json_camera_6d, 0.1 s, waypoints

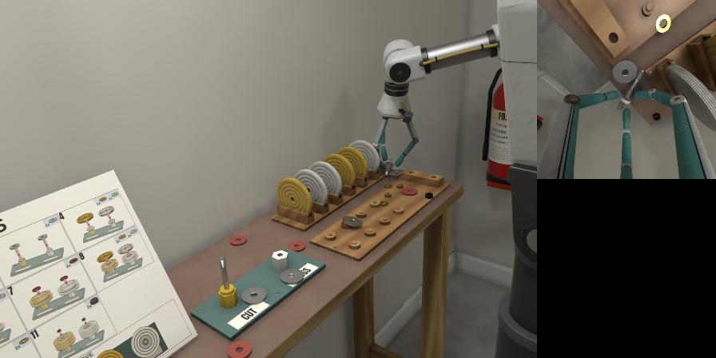R 332 -49 1294, 5 84 54, -94 -15 31, 34, tips 0 -23 200, 20 12 199, -20 12 199. Base. Camera 515, -10 -91 -39
{"arm": {"position": [0.332, -0.049, 1.294], "rotation": [-0.340, 0.519, -0.785, -0.939, -0.147, 0.310], "gripper": 0.034, "thumb": [0.000, -0.023, 0.200], "index": [0.020, 0.012, 0.199], "middle": [-0.020, 0.012, 0.199]}, "base": [0.000, 0.000, 0.000]}

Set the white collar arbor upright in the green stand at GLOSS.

{"arm": {"position": [0.334, -0.046, 1.296], "rotation": [-0.340, 0.521, -0.783, -0.939, -0.144, 0.311], "gripper": 0.034, "thumb": [0.000, -0.023, 0.200], "index": [0.020, 0.012, 0.199], "middle": [-0.021, 0.013, 0.199]}, "base": [0.000, 0.000, 0.000]}
